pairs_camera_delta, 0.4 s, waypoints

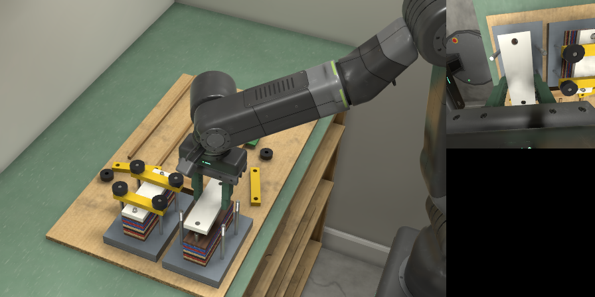R -20 89 1205, -2 75 66, -91 -29 29, 44. Base. Camera 1008, 3 -75 -66

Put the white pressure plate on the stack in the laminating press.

position x=+0 y=+2 z=+3 rotation rx=+0.0 ry=+0.9 rz=+0.8 grip=-11 | base forward=+0 left=+0 turn_left=+0.0
